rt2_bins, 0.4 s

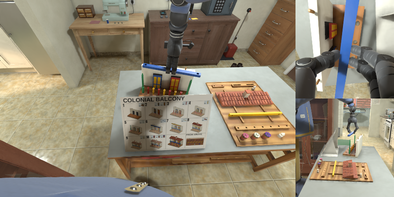R 730 135 1041, 5 0 -100, -98 -19 -5, 17, tips 0 -20 177, 15 20 177, -15 18 178. Base. Camera 129 28 1482, 60 25 -76, 38 -93 0

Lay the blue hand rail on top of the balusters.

0 127 141 107 128 128 127 252 128 128 128 128 128 128 128 128 128 128 128 128
